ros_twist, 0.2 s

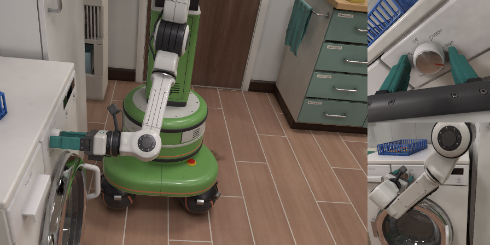R 655 -299 777, 0 -100 0, -90 0 -44, 66. Camera 1439 -76 1366, -83 9 -54, 4 99 11

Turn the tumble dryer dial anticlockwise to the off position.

twist: {linear: {x: 0.002, y: -0.003, z: -0.002}, angular: {x: 0.00, y: 0.00, z: 0.00}}
gripper: {position: 0.026}
